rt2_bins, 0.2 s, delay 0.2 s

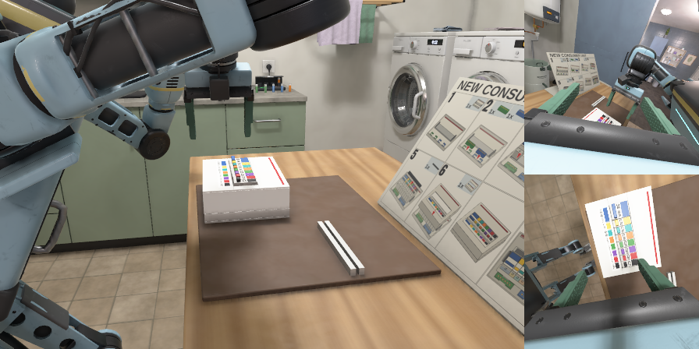R 370 -57 179, 6 23 -97, 97 -23 0, 90. L 401 131 343, 25 -97 -7, -96 -25 7, 110. Base. Camera 182 -755 344, 34 88 -33, 93 -36 -1

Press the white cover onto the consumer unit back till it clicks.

0 128 128 128 128 128 128 45 128 128 128 128 128 128 0 128 128 128
